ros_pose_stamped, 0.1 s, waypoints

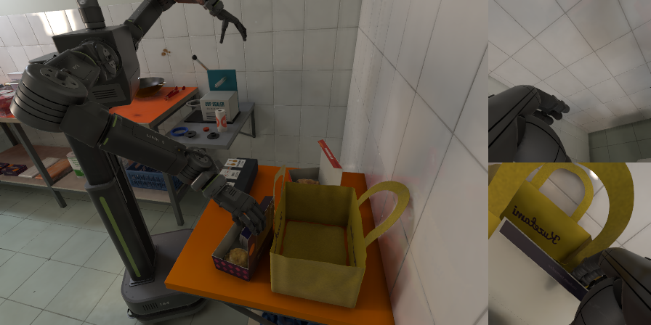R 420 -571 151, 17 -13 -98, 78 -59 21, 53, tips 12 6 105, 18 72 106, 3 72 105, -10 72 102, -23 73 92. L 523 160 481, 0 0 -100, -100 0 0, 81, tips 13 10 103, 18 -89 104, 3 -90 105, -11 -90 102, -24 -88 86. Base. Camera 357 -1030 622, 12 84 -53, 98 -19 -8
right_pose: {position: {x: 0.4201, y: -0.5710, z: 0.1508}, orientation: {x: 0.891, y: 0.441, z: 0.047, w: 0.095}}
right_gripper: {position: 0.0527}
right_thumb: {thumb_x: 0.0123, thumb_y: 0.0064, thumb_z: 0.1049}
right_index: {index_x: 0.0176, index_y: 0.0718, index_z: 0.1057}
right_middle: {middle_x: 0.0034, middle_y: 0.0716, middle_z: 0.1053}
right_ring: {ring_x: -0.0104, ring_y: 0.0717, ring_z: 0.1023}
right_little: {little_x: -0.0230, little_y: 0.0733, little_z: 0.0915}
left_pose: {position: {x: 0.5230, y: 0.1602, z: 0.4808}, orientation: {x: 0.708, y: -0.707, z: -0.001, w: 0.000}}
left_gripper: {position: 0.0806}
left_thumb: {thumb_x: 0.0126, thumb_y: 0.0103, thumb_z: 0.1033}
left_index: {index_x: 0.0177, index_y: -0.0891, index_z: 0.1042}
left_middle: {middle_x: 0.0033, middle_y: -0.0895, middle_z: 0.1052}
left_ring: {ring_x: -0.0105, ring_y: -0.0901, ring_z: 0.1021}
left_little: {little_x: -0.0237, little_y: -0.0879, little_z: 0.0857}
base: {forward: 0.0000, left: 0.0000, turn_left: 0.000}

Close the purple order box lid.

right_pose: {position: {x: 0.3904, y: -0.5488, z: 0.1444}, orientation: {x: 0.890, y: 0.444, z: 0.047, w: 0.095}}
right_gripper: {position: 0.0414}
right_thumb: {thumb_x: 0.0128, thumb_y: 0.0126, thumb_z: 0.1044}
right_index: {index_x: 0.0176, index_y: 0.0679, index_z: 0.1052}
right_middle: {middle_x: 0.0034, middle_y: 0.0683, middle_z: 0.1048}
right_ring: {ring_x: -0.0104, ring_y: 0.0683, ring_z: 0.1023}
right_little: {little_x: -0.0230, little_y: 0.0699, little_z: 0.0915}
left_pose: {position: {x: 0.5226, y: 0.1604, z: 0.4809}, orientation: {x: 0.708, y: -0.706, z: -0.001, w: 0.000}}
base: {forward: 0.0000, left: 0.0001, turn_left: 0.000}
